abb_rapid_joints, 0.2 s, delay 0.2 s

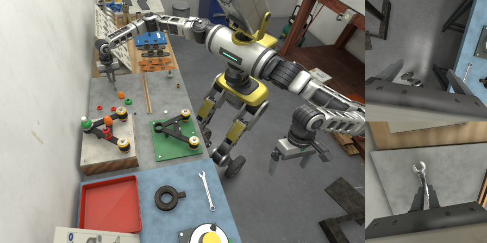R joints 69 74 -78 72 -93 80 109, 428 -535 46, 0 0 -100, -93 36 0, 12. L joints 133 98 -113 129 -98 109 -92, 303 434 208, 13 22 -97, 87 -50 0, 110. Torso joints 324. Base. Camera 793 411 836, -45 -44 -78, -73 68 3
T_ROB_R: MoveAbsJ [68.5,74.2,-77.6,72.2,-93.1,80.1,108.6], vmax, fine, tool0;
T_ROB_R: g_MoveTo 12.2;
T_ROB_L: MoveAbsJ [132.9,98.3,-113.1,128.7,-97.7,108.8,-92.1], vmax, fine, tool0;
T_ROB_L: g_MoveTo 110.0;
Set_torso [323.6];
Set_base [0.0,0.0,0.0];

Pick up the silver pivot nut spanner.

T_ROB_R: MoveAbsJ [70.4,77.1,-76.1,81.5,-93.4,84.3,97.1], vmax, fine, tool0;
T_ROB_R: g_MoveTo 0.0;
Set_base [-0.2,0.0,0.0];
